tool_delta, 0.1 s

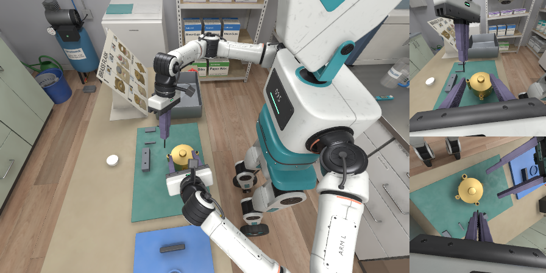R -129 567 429, -10 95 -30, -40 -31 -86, 5. L -56 583 342, -23 51 83, 96 -2 28, 71. Base. Camera 1615, 3 80 60, 100 -4 0

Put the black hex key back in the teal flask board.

R491489493484503494495 L519482520487507506471 B500500500
